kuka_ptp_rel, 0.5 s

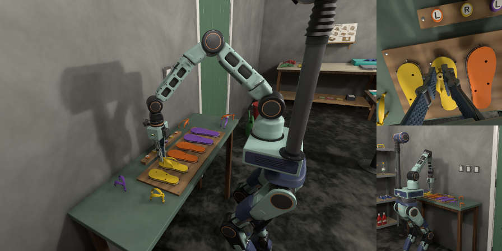R joints -9 41 25 100 -23 45 40, 481 231 55, 0 0 -100, 10 -100 0, 14. Torso joints 346. Base. Camera -40 858 612, 44 -78 -44, -88 -47 -6

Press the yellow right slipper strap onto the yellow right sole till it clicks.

PTP_REL {A1 0.24, A2 -0.97, A3 0.28, A4 0.41, A5 0.40, A6 0.32, A7 -0.33}
GRIP(0.3)
